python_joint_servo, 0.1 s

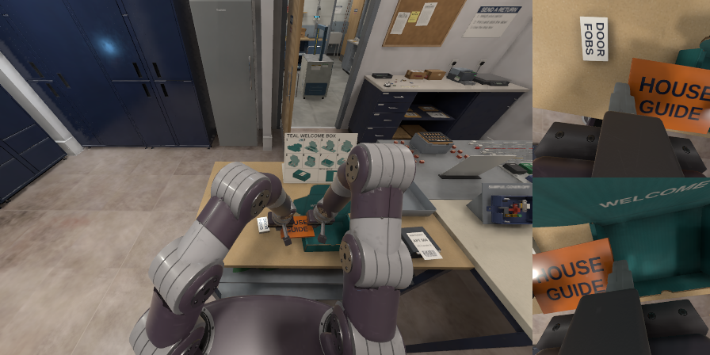R joints 2 37 -7 134 -43 0 39, 437 -203 974, 28 -1 -96, 3 -100 2, 0. L joints -38 34 14 103 -30 21 67, 425 -47 970, 25 3 -97, 3 -100 -2, 0. Torso joints 771. Base. Camera 24 0 1651, 72 1 -69, 1 -100 0
right.servo_j([0.038, 0.653, -0.125, 2.335, -0.756, -0.005, 0.686])
right.gripper.move(0.000)
left.servo_j([-0.666, 0.587, 0.253, 1.793, -0.523, 0.369, 1.171])
left.gripper.move(0.000)
torso.move(0.771)
base.move(0.000, 0.000, 0.000)

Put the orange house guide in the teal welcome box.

right.servo_j([0.080, 0.661, -0.159, 2.351, -1.108, -0.013, 0.993])
left.servo_j([-0.716, 0.618, 0.217, 1.738, -0.466, 0.403, 1.152])
torso.move(0.764)
